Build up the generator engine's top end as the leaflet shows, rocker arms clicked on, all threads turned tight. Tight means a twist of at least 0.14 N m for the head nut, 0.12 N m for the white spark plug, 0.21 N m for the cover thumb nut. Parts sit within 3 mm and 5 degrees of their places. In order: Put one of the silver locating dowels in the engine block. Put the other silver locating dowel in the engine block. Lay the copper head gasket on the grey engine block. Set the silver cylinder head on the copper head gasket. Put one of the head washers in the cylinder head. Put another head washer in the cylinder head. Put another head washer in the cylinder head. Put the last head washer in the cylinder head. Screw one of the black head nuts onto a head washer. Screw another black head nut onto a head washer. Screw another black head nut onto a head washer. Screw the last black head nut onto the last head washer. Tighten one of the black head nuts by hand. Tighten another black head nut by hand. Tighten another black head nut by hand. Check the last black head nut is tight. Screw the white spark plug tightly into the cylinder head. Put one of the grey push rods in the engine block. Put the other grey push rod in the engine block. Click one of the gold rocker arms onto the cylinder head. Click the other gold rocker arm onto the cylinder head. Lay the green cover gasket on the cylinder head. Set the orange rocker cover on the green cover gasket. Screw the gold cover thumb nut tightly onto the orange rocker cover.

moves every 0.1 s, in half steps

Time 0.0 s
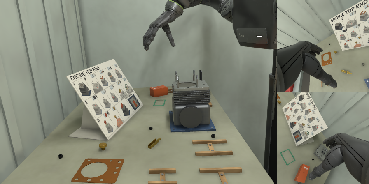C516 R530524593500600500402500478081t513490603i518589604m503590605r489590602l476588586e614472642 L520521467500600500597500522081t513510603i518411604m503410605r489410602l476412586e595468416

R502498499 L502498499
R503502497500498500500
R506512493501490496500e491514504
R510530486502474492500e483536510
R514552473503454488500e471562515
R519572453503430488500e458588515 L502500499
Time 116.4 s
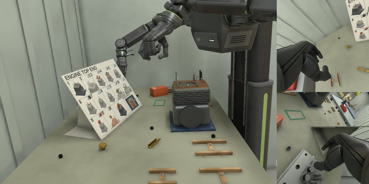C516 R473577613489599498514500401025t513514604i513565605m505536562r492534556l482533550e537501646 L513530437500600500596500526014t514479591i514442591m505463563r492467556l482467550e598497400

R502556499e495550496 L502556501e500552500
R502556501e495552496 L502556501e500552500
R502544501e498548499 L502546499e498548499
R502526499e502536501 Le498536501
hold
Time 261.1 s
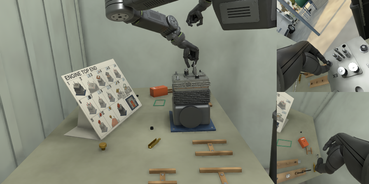C516 R575511579500600500429500571014t514520591i514557592m505537562r492534556l482532550e667465570 L557550516500600500402500482001t512473604i514456603m505463562r491467556l482468551e488483460

L470426467500508500500i499492503
L441450442500512500500i499491503
L417472419500516500500i499495501
L397490401498520499500e467494379
L385498391498524499500e474496368
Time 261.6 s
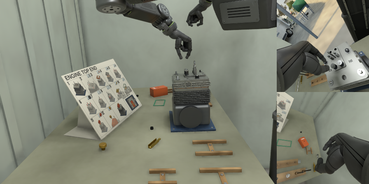C516 R575511580500600500429500571014t514520591i514557592m505537562r492534556l482532550e667465570 L545538505500600501400500490005t512473604i513449605m505463562r491467556l482468551e482478444

L382500388498526499500e483494367
L382502388498526499500e493496369
L385514389498524499500e501494378
L394530398498522501500
L415564416498518501500
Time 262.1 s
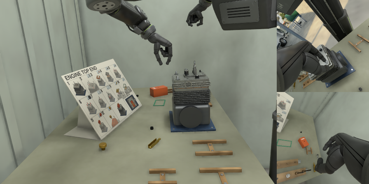C516 R575511579500600500429500571014t514520591i514557592m505537562r492534556l482532550e667465570 L522540483501600501400501507005t512473604i513449605m505463562r491467556l482468551e481477419

L438600439498514501500
L463630463
L483650481e504558522
L494658490e506564539
L500660494e509570548
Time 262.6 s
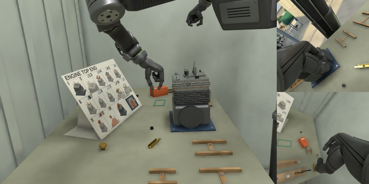C516 R574511579500600500429500571014t514520591i514557592m505537562r492534556l482532550e667465570 L514564476501600499401501513005t512473604i513449605m505463562r491467556l482468551e482486418

L501652496e514572547
L503640497e518572547
L503610497e517558536
L503580497
L501546496
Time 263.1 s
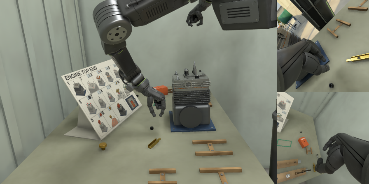C516 R575511579500600500429500571014t514520591i514557592m505537562r492534556l482532550e667465570 L514590475501600499401501513005t512473604i513449605m505463562r491467556l482468551e485499426

hold
hold
hold
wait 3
L502498501
hold
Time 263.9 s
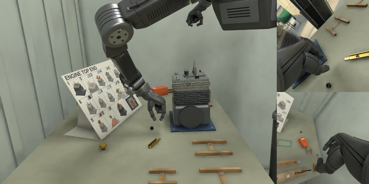C516 R575511579500600500429500571014t514520591i514557592m505537562r492534556l482532550e667465570 L514593475500600499401500513005t512473604i513449605m505463562r491467556l482468551e486501427

hold
hold
hold
B502497504
B509490514
B519479529
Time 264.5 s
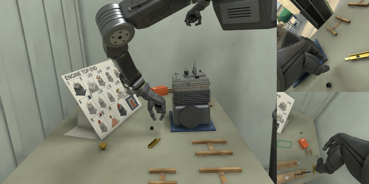C516 R571511581500600501427499569014t514520591i514557592m505537562r492534556l482532550e665465573 L514593476500600500400500510005t512473604i513449605m505463562r491467556l482468551e486501427

B528469544
B535462555
B540458560
B542457562
B539459560
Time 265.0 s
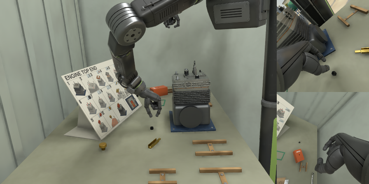C516 R544512602500600500415500552014t514520591i514557592m505537562r492534556l482532550e639465610 L510593486500600499401500489005t512473604i513449605m505463562r491467556l482468551e493501431

B534464553
B527472542
B518481528
B508492512
hold
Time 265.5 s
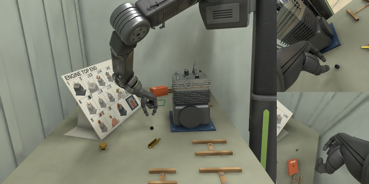C516 R528512609500600500409500542014t514520591i514557592m505537562r492534556l482532550e618465631 L507593490500600499403500478005t512473604i513449605m505463562r491467556l482468551e498501433

hold
hold
hold
hold
hold
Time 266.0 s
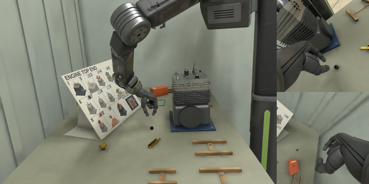C516 R528511608500600500409500542014t514520591i514557592m505537562r492534556l482532550e618465631 L507593489500600499402500478005t512473604i513449605m505463562r491467556l482468551e497501434

hold
hold
hold
hold
L500500500
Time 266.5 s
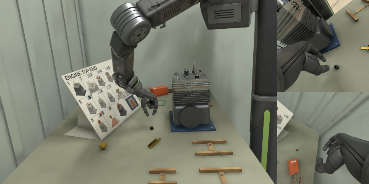C516 R528511608500600500409500542014t514520591i514557592m505537562r492534556l482532550e618465631 L507593489500600500402500478005t512473604i513449605m505463562r491467556l482468551e497501434

hold
hold
L502508499t501505500i500495500
L503518497i500494500
L502524499500502500500
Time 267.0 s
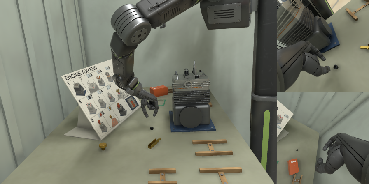C516 R528511608500600500409500542014t514520591i514557592m505537562r492534556l482532550e618465631 L507595489500600500402500478011t513477605i513444605m505463562r491467556l482468551e497501434

L502526499t500502500
hold
hold
hold
hold
L501504498502508501500
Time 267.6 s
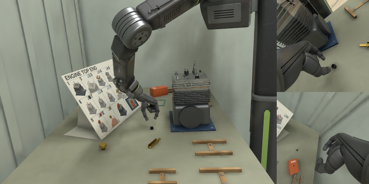C516 R528511608500600500409500542014t514520591i514557592m505537562r492534556l482532550e618465631 L508598489500600499402500479013t513478604i513443605m505463562r491467556l482468551e498504436

L501508498502516501500
L501512496502526501500
L503516497499534502500
L503518497499538502500
L503520497499542502500
